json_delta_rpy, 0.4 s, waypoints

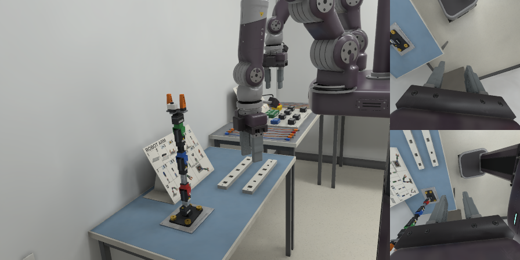R 303 -21 543, -1 -1 -100, -100 0 1, 37. L 235 414 426, 0 -1 -100, -78 62 -1, 48. Base. Camera -77 1211 762, 50 -82 -29, -86 -50 -8

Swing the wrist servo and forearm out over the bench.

{"right": {"position": {"x": -0.8, "y": -0.5, "z": -40.7}, "rotation": {"roll": 0.0, "pitch": 0.1, "yaw": 0.0}}, "left": {"position": {"x": -0.6, "y": -0.7, "z": -40.4}}, "base": {"forward": -0.1, "left": -0.1, "turn_left": 0.0}}
